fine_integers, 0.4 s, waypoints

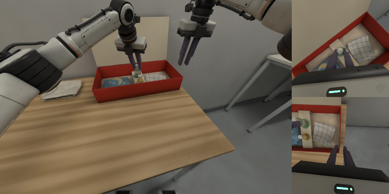R 630 -189 965, 8 6 -99, 14 -99 -5, 24. L 679 49 920, 41 -11 -91, -27 -96 0, 24. Base. Head 0 43. Camera 153 0 1169, 73 0 -68, 0 -100 0
63001,-18897,96460,-30770,-2182,-1327,2403,67869,4916,92003,29869,-4152,6611,2442,0,0,0,-8,7493

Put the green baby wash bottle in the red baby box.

63001,-18891,96491,-30770,-2183,-1329,2404,67873,4925,91450,29870,-4151,6612,1884,-6,-1,0,-6,7491
